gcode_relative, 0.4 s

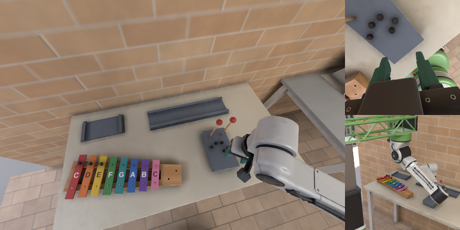R 636 -30 920, 3 -2 -100, -33 -94 0, 48. Base. Camera 509 198 1421, 51 3 -86, 5 -100 0

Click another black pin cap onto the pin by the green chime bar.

G91 G1 X34.6 Y-9.1 Z-30.3 A-1.2 B-4.4 C-13.4 S22.9
